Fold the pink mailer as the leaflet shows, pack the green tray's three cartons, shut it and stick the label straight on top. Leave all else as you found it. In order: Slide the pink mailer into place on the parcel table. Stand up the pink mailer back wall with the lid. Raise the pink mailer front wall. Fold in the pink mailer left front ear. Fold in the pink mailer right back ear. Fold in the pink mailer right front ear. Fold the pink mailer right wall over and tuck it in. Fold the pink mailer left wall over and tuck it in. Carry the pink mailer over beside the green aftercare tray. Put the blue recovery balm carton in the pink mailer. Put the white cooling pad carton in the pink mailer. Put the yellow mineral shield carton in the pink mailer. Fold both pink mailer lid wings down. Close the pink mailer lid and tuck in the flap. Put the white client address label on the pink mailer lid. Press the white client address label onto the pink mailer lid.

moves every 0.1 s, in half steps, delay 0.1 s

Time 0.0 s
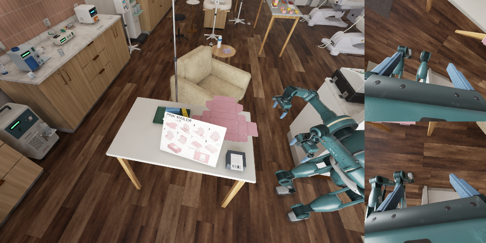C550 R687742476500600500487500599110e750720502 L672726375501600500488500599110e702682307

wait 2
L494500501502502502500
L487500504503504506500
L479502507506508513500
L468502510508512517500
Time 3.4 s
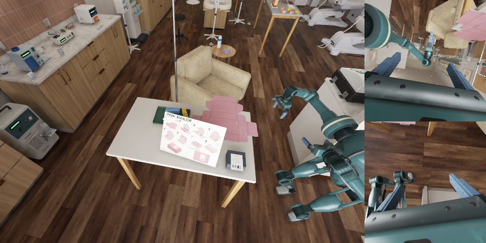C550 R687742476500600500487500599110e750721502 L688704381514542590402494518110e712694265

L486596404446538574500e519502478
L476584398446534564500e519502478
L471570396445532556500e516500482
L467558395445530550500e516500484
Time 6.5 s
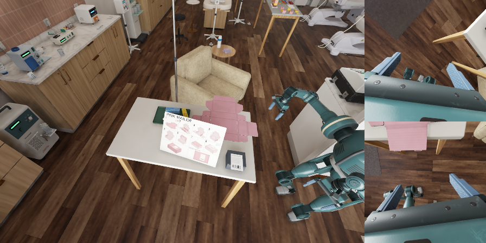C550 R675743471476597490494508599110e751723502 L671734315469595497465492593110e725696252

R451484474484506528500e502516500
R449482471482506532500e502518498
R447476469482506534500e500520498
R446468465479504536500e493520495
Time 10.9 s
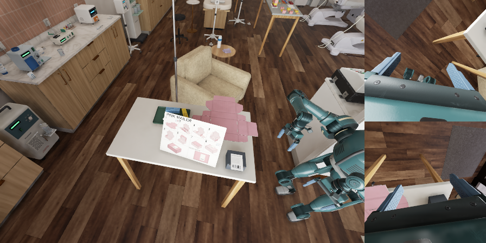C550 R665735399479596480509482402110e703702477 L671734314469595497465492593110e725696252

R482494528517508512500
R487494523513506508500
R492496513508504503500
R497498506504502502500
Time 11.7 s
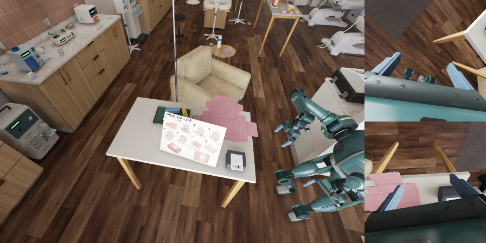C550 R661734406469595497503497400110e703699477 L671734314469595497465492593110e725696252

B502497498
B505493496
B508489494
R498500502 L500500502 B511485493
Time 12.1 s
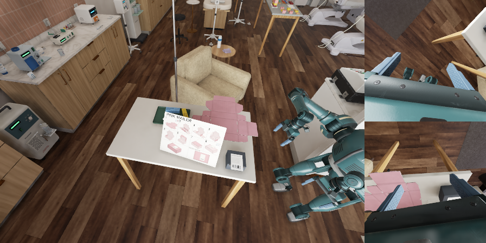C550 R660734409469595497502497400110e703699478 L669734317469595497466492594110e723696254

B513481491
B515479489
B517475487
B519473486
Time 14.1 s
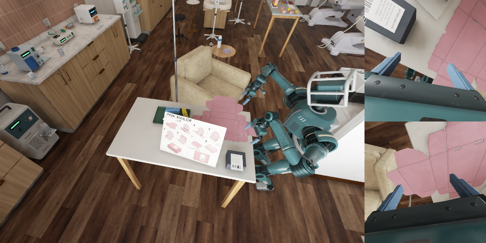C550 R623734506469595504478497403110e682699561 L610734414469595505490492599110e648696338

B517476488
B514480489
B511484491
B509487493
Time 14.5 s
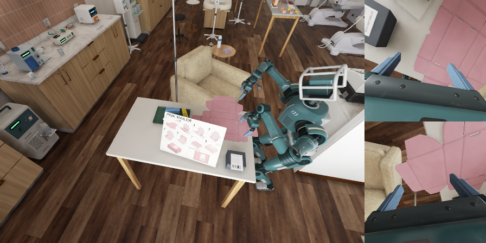C550 R620734520469595505474497403110e681699574 L604734429470595506493492599110e638696353

B507490496
B505494497
hold
hold
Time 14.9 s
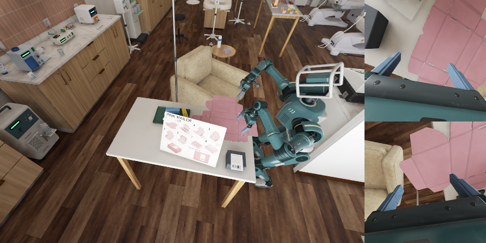C550 R619734526469595506473497404110e680699580 L602734435470595506495492600110e634696359

hold
hold
hold
R489514476500500500460 L463516522500500500460
R476530453500500500460 L428530543500500500460
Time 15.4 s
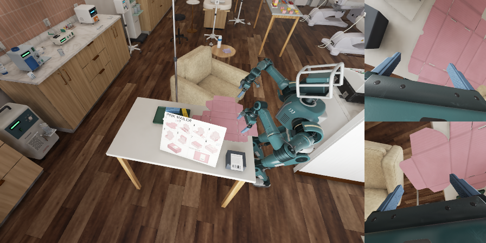C550 R619734525469595506473497404110e680699580 L602734435470595506495492600110e634696359

R468538448500500500460 L415538550500500500460
R472538446500500500460 L413538550500500500460
R474534446500500500460 L415536552500500502460
R472534446500500500460 L413536552500500502460
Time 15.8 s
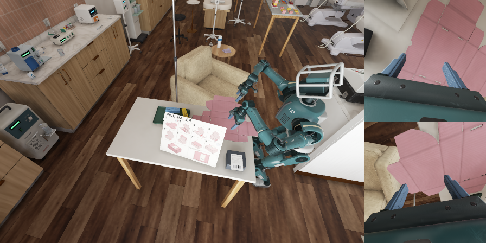C550 R613741515470595506473497404081e670699573 L585741445470595506494492600083e626699371

R470536446498500500460 L413538552500500500460
R470536446498500502460 L415536552500500502460
R472536446500500502460e461504457 L415536552500500502460
R474532446500500500460 L415536550500500502460
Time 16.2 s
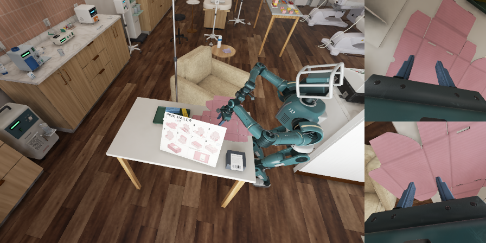C550 R607749503470595506472497404045e660701565 L566749456470595506494492600047e620704388

R477526455500500500464 L424532545500502502462
R480524463 L432528542
R485520472 L445522533
R492510485 L471512519
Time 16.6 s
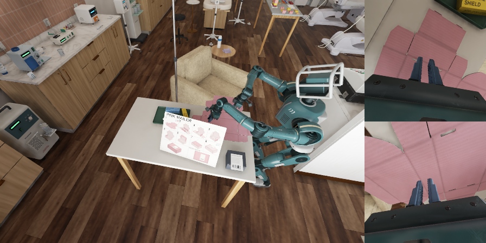C550 R602755493470595506472497404009e653703556 L550756466470595505495493600011e619709409

hold
hold
L498500500
hold
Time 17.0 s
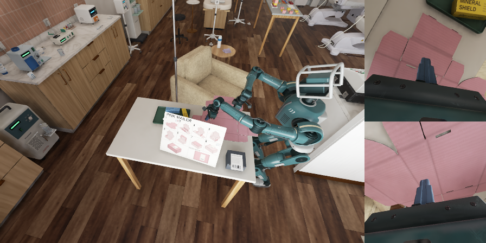C550 R601756491470595506472497404000e651703554 L546758468470595506495493600000e619710416

hold
R500530500 L500530500
R498560500 L500560500
R498564500 L498566502
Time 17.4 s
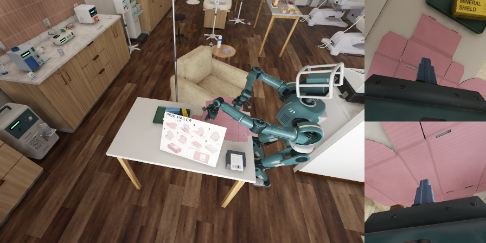C550 R601759491470595506472497404000e651704554 L546760468469595506495493600000e619711415

R500550500 L500550502
R502536500 L500534500
R500524500 L500524500
R500512500 L500512500
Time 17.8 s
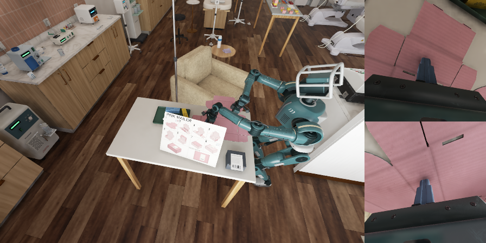C550 R600770491470595506472497404000e650710554 L546771468469595506495493600000e619717415

hold
hold
L500512500 B496500500
B484501500
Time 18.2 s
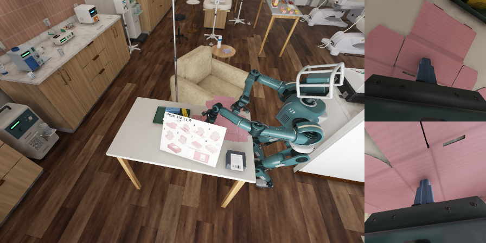C550 R600770491469595506472497404000e650711554 L546772468469595506495492600000e619717415

B468501499
B455501499
B449501499
B451501499
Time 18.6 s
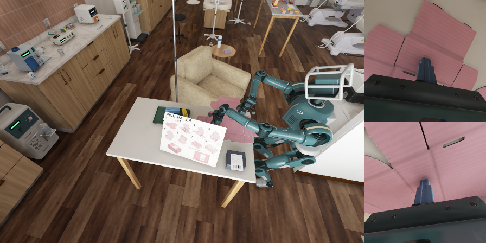C550 R615770488469595506472497404000e662711552 L561771465468595506495492600000e631717413

B457500499
B469500499
B486500500
hold
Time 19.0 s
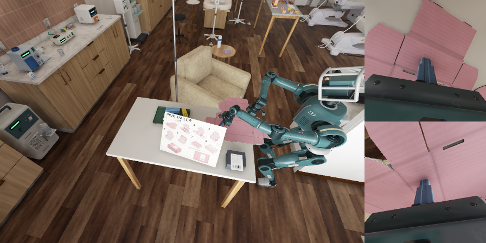C550 R632770485469595506472497404000e681711548 L577771463468595506496492600000e649718409

hold
hold
hold
hold
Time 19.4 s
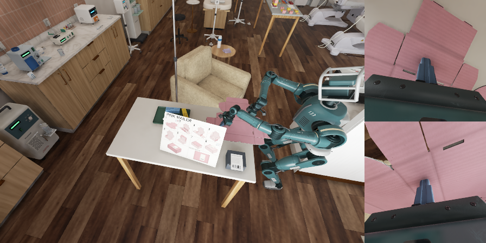C550 R632770485470595506472497404000e681711548 L577772463469595506495492600000e650717409

R497506510502492498500 L500506496502492498500
R496508520504484499500 L505510491504484499500
R494510530506482499500 L512510487506480497500
R494510532508480497500 L518510484506478497500
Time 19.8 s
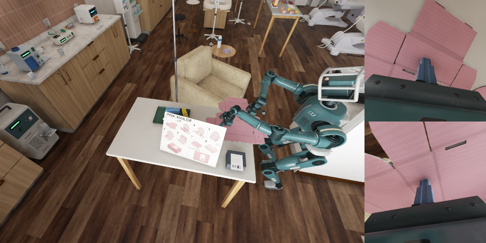C550 R632770487469595505479499402000e682710549 L578771462469595506488490599000e649717407

R492510533510476497500 L520512482506476497500
R489510537510474497500 L527510481507474495500
R487510541510470497500 L533510478509468495500
R485508542513466496500 L539512477511464495500
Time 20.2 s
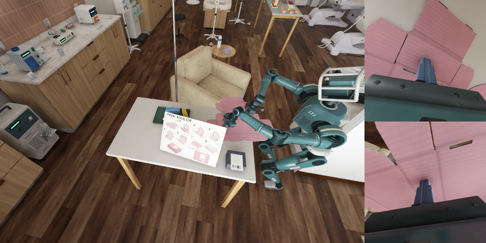C550 R630770493469595505498505400000e685710553 L583771458469595506470484594000e648716399

R481508540515462496500 L547510478513460496500
R477508537515456496500 L552510474515458496500
R472508531517452496500 L558510473515454494500
R465508522517450496500 L564510468515450494500
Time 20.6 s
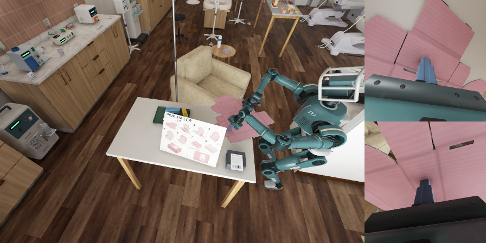C550 R626770501470595505529514405000e688710557 L593771453468595506443476578000e649716387

R459508507517448496500 L567510464517448494500
R456508495517448496500 L567512460517448494500
R456508482517448496500 L569512462517448494500
R459506477516450498500 L568512468517450494500
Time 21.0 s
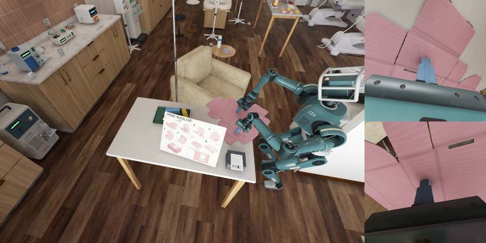C550 R618771502470595506562524426000e686710554 L607772445468595506417469547000e651716373

R461506473514452498500 L566512474515454494500
R468508470512456498500 L563512480513458494500
R471510470510462497500 L558512485513462494500
R477508471510466497500 L554514489511466493500
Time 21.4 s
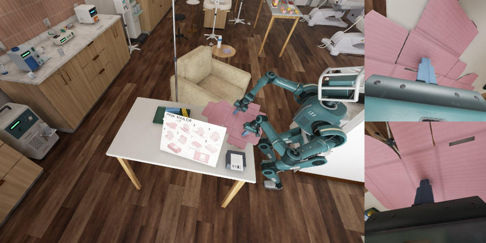C550 R611770497470595506583530454000e681710546 L620771440468594506406467513000e655717364

R481510473508470497500 L547514494509472493500
R485510476506474499500 L543512495507476493500
R485508476506478499500 L541512497507478495500
R487508476504482499500 L538512499507482495500
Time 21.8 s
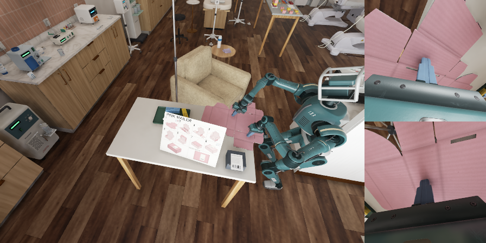C550 R607771492470595507592531474000e677710541 L629771438468595506405469491000e656718361

R492508483502488500500 L526512499503490494500
R497508492 L514512500500496496500
hold
hold
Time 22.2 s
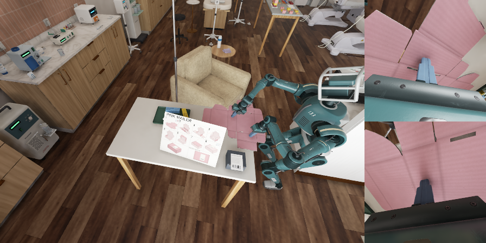C550 R606771489469595506593531481000e676710538 L632771438468595506406469484000e657718360

R498480502494504497540 L504500500
R499454508485512494540e507480511 L504490500
R497452522469524490540e514488530 L504478502e502482500
R496468532453534486540 L503472504500502500500
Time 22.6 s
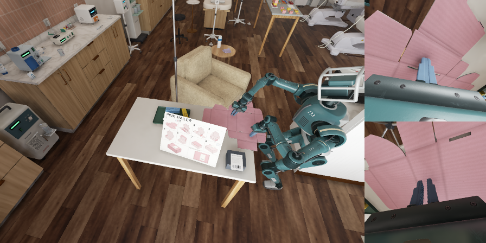C550 R606765491472596500593527473014e677708539 L633770438470595506406471484000e657718360

R496480536448540483540 L509476511498504502500
R496482536446542481540 L516480516498508502500
R496480534448540481540 L523484523498510504500
R494480535448540483540 L529490530495512505500
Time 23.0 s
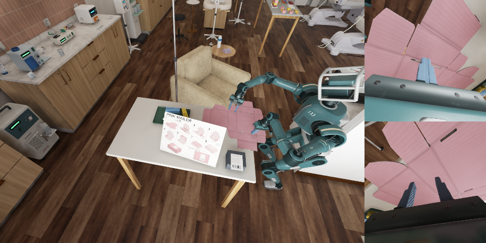C550 R605759499480593469581498441050e681712548 L636765441468595506406469489000e656714362

R492478535448540483540 L530492532495514505500
R489478537446542483540 L530494532496514503500
R489478537446542483537 L530494532495512505500
R489478537448540483500 L530494532495512505500
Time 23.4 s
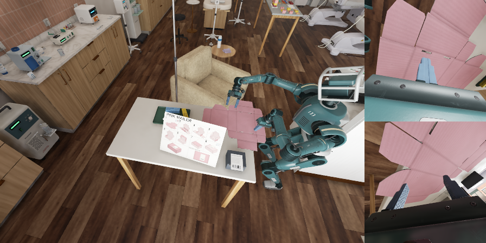C550 R603754507477577441557461427086e687719556 L642763448466594506406466499000e653712368

R489476539448540483500 L528494532498514504500
R487474539448540483500 L529494530498514504500
R487474541448540481500 L531494530495512505500
R485474542448540481500 L532498530495512505500
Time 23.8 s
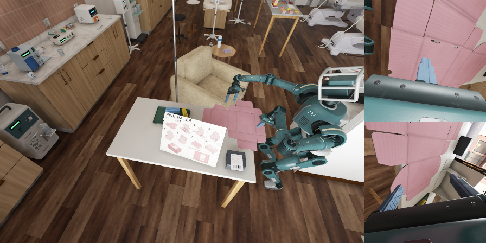C550 R600749516464553423528427437110e693726563 L649762454463592507408462510000e651711376

R482478544448540483500 L533504528498510504500
R481486542450540484500 L533510524498508502500
R470508531459532487500 L533516522498506502500
R462532515471522492500 L532522518
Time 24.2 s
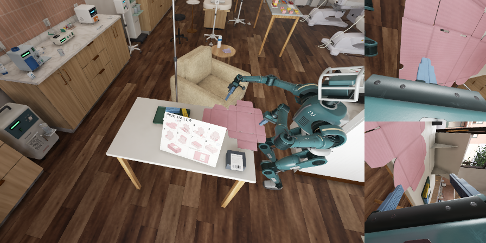C550 R596745526445528421502406466110e700733568 L656763460460592508410460517000e649710386

R460548501484512496500 L529526514
R468546494 L525522511
R483526494 L515514506
R494508497
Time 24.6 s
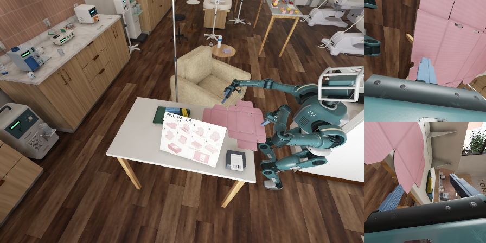C550 R589754526440521423497403476110e697739563 L662767463460591508410459518000e649712392

hold
hold
hold
hold
R500500502 L500520500
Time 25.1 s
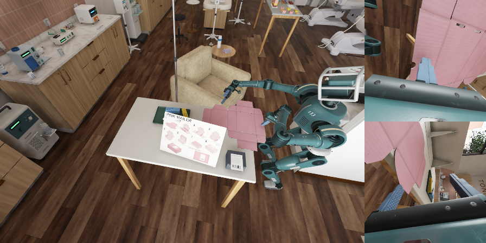C550 R588754526440521423497403475110e696740562 L662768463460591508410459518000e649712393

R498500502 L500538500e500514504
R496500501 L500538502
R498498502 L500530500
R498498504 L500528500
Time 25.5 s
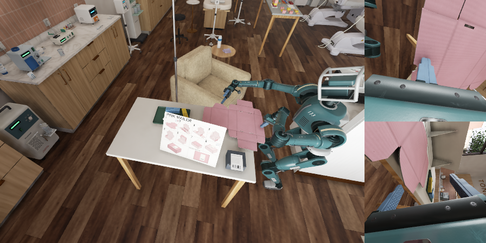C550 R588754526440521423497403475110e695740561 L662774463460591508410459518000e648715394

R498500500 L500526500
R495500475 L500516500
R490500450
R488500438
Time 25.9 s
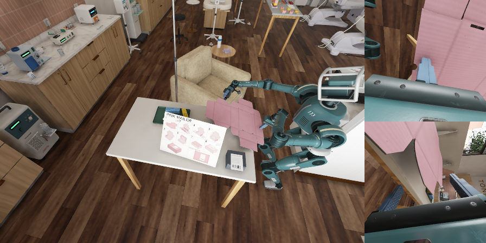C550 R587754523440521423497403475110e695740561 L662779463460591508410459518000e648718394

R490502438e487494490
R489502440e487494488
R491500444e486500486 L500498500
R494500465e491500491 L500482500
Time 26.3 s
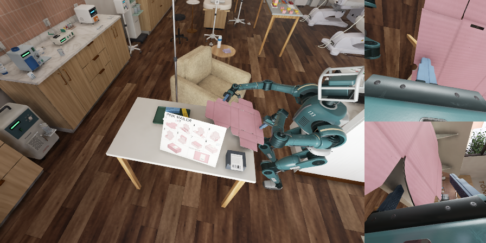C550 R584754510440521423497403475110e692739558 L662778463460591508410459518000e648718394

R498498488e497502496 L500466500
L500458500
L496458501
L484460502
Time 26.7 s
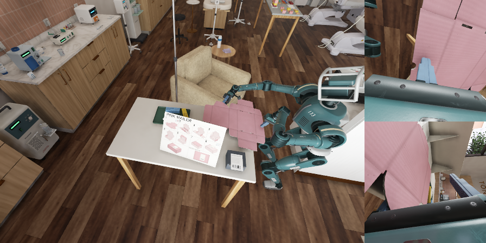C550 R584754507440521423497403475110e691740557 L662771463460591508410459518000e648714393

L465464504
L433474508
L402486512
L388492512
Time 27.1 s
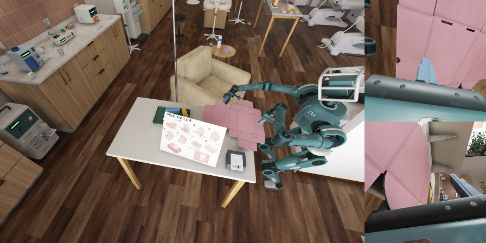C550 R584754507440521423497403475110e691740557 L651764465460591508410460518000e649710390

L390494512
L406504510
L424520509
L455536506
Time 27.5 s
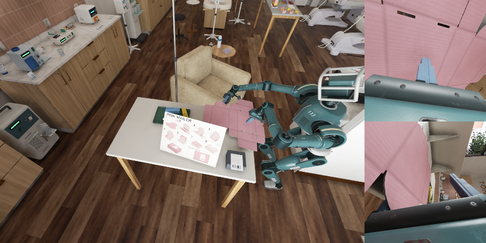C550 R584754507440521423497403475110e691740557 L629765467461592508410460518000e649711388

L479546505
L494540503
R500500500 L498530500
L500524500
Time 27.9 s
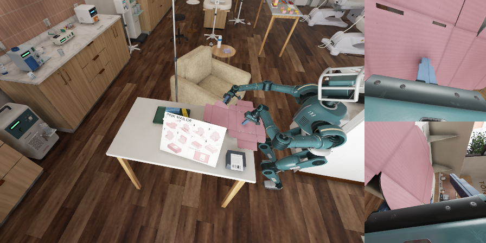C550 R584754507440521423497403475110e691740557 L625771468460591508410459517000e649716389

hold
hold
R512486503498494516460
R524470505496490532460
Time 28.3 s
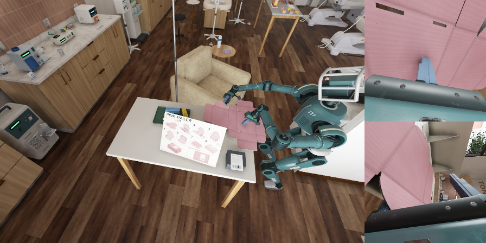C550 R584754507440520422499403476110e691740557 L625772468459591508411458517000e649716389

R527472507495488538460
R524478505497486538460
R522484503497484538460
R522484503497484538460
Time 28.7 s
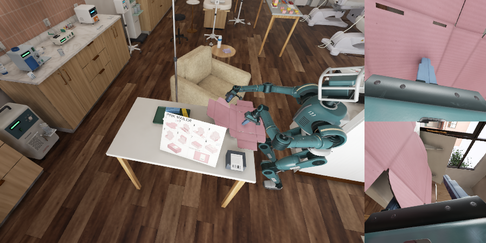C550 R590748508445501417529407479078e695747558 L625772468459591508411458517000e649716389

R522486503498482536460
R520488502500482534460
R520488500504482533460
R520488500506482533466
